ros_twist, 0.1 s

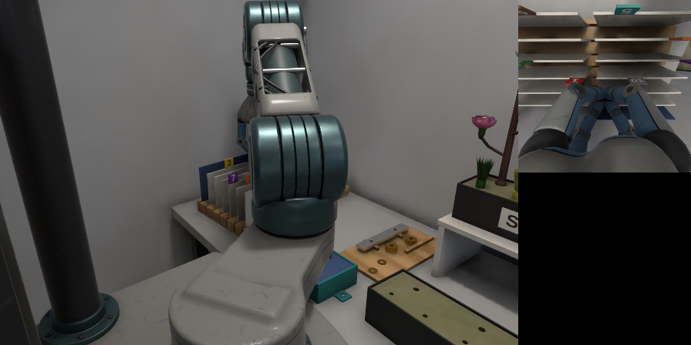R 477 506 133, 0 0 -100, -73 68 0, 3, tips 0 -10 156, 11 0 156, 0 11 156, -11 0 156. Base. Camera -115 -275 471, 56 74 -37, 79 -61 -2

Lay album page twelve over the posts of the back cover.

twist: {linear: {x: 0.000, y: 0.000, z: 0.020}, angular: {x: 0.00, y: 0.00, z: 0.00}}
gripper: {position: 0.000}
thumb: {thumb_x: 0.000, thumb_y: 0.000, thumb_z: 0.000}
index: {index_x: 0.000, index_y: 0.000, index_z: 0.000}
middle: {middle_x: 0.000, middle_y: 0.000, middle_z: 0.000}
ring: {ring_x: 0.000, ring_y: 0.000, ring_z: 0.000}
cmd_vel: {linear: {x: 0.000, y: 0.000}, angular: {z: 0.00}}
